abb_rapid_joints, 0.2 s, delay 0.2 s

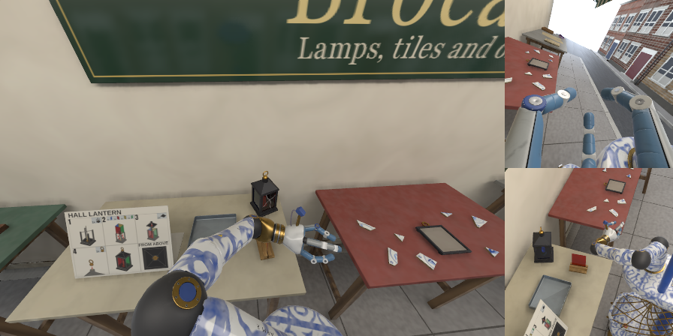R joints 88 -56 110 126 -25 73 -143, 334 -31 333, -8 -99 -9, -99 8 -7, 43, tips 0 -30 147, 25 15 147, -25 15 147. Torso joints 585. Base. Camera 26 164 826, 80 13 -58, 16 -99 0
MoveAbsJ [87.7,-56.2,109.5,125.7,-25.5,73.1,-142.8], vmax, fine, tool0;
g_MoveTo 43.3;
Set_thumb [0.0,-30.2,147.1];
Set_index [25.4,14.8,146.6];
Set_middle [-25.4,14.8,146.6];
Set_torso [585.3];
Set_base [0.0,0.0,0.0];

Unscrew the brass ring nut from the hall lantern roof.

MoveAbsJ [87.7,-56.2,109.5,125.6,-25.5,73.2,-142.8], vmax, fine, tool0;
g_MoveTo 44.0;
Set_index [25.5,15.0,146.7];
Set_middle [-25.5,15.1,146.7];
Set_base [15.1,67.2,-4.8];
